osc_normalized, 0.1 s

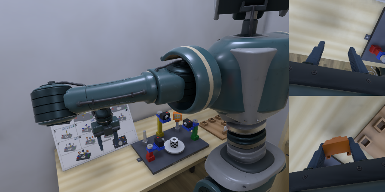R 459 -208 115, 16 -13 -98, -63 -78 0, 51. L 341 380 162, 0 0 -100, -3 -100 0, 56. Base. Camera -294 522 662, 81 -43 -40, -49 -87 -6

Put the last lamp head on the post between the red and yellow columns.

[-0.005, 0.055, 0.171, -0.003, 0.003, 0.113, 0.24, 0.000, 0.000, 0.000, 0.000, 0.000, 0.000, -0.02, 0.000, 0.000, 0.000]
